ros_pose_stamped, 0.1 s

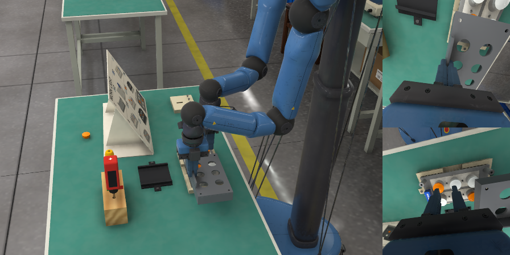R 352 134 101, 0 0 -100, -16 99 0, 29. L 420 322 125, 0 0 -100, -99 -16 0, 5. Base. Camera 486 1501 1089, -4 -83 -56, -100 5 1
right_pose: {position: {x: 0.3516, y: 0.1338, z: 0.1012}, orientation: {x: -0.079, y: 0.997, z: 0.000, w: 0.002}}
right_gripper: {position: 0.0292}
left_pose: {position: {x: 0.4197, y: 0.3225, z: 0.1247}, orientation: {x: -0.761, y: 0.648, z: 0.001, w: 0.001}}
left_gripper: {position: 0.0052}
base: {forward: 0.0000, left: 0.0000, turn_left: 0.000}

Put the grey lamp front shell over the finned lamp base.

right_pose: {position: {x: 0.3567, y: 0.0876, z: 0.1099}, orientation: {x: -0.079, y: 0.997, z: 0.000, w: 0.001}}
right_gripper: {position: 0.0167}
left_pose: {position: {x: 0.4224, y: 0.2694, z: 0.1244}, orientation: {x: -0.761, y: 0.649, z: 0.000, w: -0.001}}
left_gripper: {position: 0.0000}
base: {forward: 0.0001, left: 0.0000, turn_left: 0.000}
